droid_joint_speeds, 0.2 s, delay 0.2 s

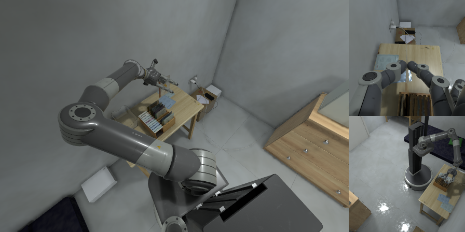R joints -54 65 -77 100 16 43 138, 689 -148 338, 26 -71 -66, -95 -30 -5, 0, tips 0 -12 177, 30 118 162, 0 11 180, -30 115 165. Torso joints 774. Base. Head -28 55. Camera 4 123 932, 51 -27 -82, -47 -88 0

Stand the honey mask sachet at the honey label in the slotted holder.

[-0.28, 0.02, -0.06, 0.03, -0.06, 0.31, 0.10, 1.00, 0.000, 0.000, 0.000, 0.000, 0.000, 0.000, 0.000, 0.000, 0.000, 0.000, 0.000, 0.000, 0.000, 0.000, 0.000, 0.00, 0.00, 0.00]
